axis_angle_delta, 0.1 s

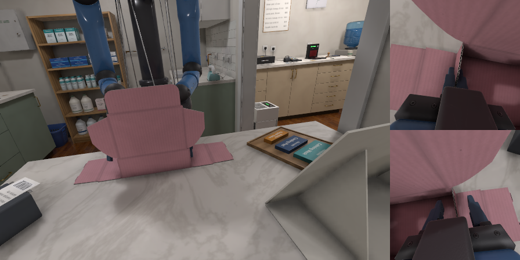R 528 -109 61, 62 0 -79, 1 -100 0, 55. L 514 115 21, 53 0 -85, 1 -100 0, 6. Base. Camera 1106 72 378, -91 11 -41, 16 98 -8

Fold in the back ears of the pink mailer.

right position: -0.2 -0.7 2.1; rotation: 0.37 0.37 -0.85 4.1
left position: -0.3 0.1 -0.7; rotation: 0.71 -0.69 -0.13 0.4; gripper: 0.0
base: 0.0 0.0 0.0
